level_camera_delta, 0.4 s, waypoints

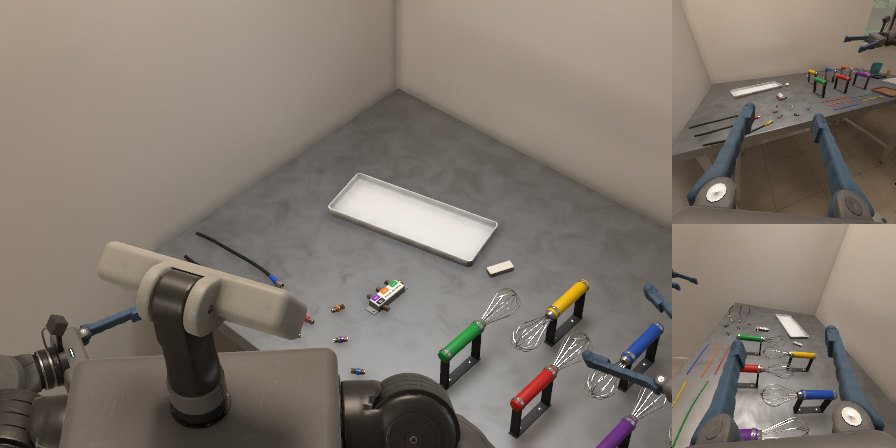R 378 1272 1126, -61 10 79, 71 -37 60, 124. L -344 1355 1207, 89 10 45, 42 20 -88, 89. Camera 1515, -3 68 73, 100 4 0

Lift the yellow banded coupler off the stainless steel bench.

R500500500 L611535575482536545433
